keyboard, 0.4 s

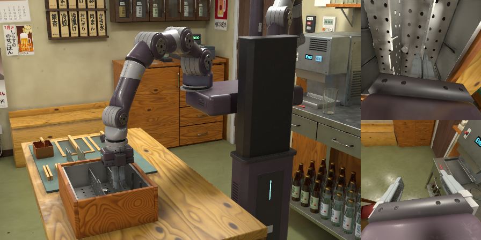R 513 284 2162, -15 50 86, 92 -24 30, 94. L -201 563 1219, 0 100 0, 91 0 41, 6. Base. Camera 1464, 0 28 96, 100 0 0

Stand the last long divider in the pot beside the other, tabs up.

L> a1 f1 w1 z20
